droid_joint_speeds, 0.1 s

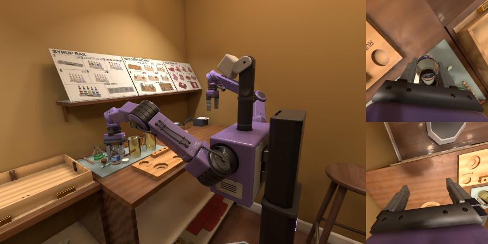R joints 163 59 56 101 14 -153 103, 379 -313 250, 0 0 -100, 0 100 0, 94. L joints 134 20 25 63 -6 -107 -2, 589 317 75, -13 16 -98, 75 66 1, 49. Torso joints 580. Base. Camera -178 688 428, 62 -75 -23, -77 -63 -4

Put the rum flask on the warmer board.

[-0.02, 0.02, 0.01, 0.02, -0.03, 0.02, 0.00, 0.00, 0.42, 0.04, 0.16, 0.86, -0.09, 0.25, 0.44, 0.60, 0.008, 0.000, 0.000, 0.00]
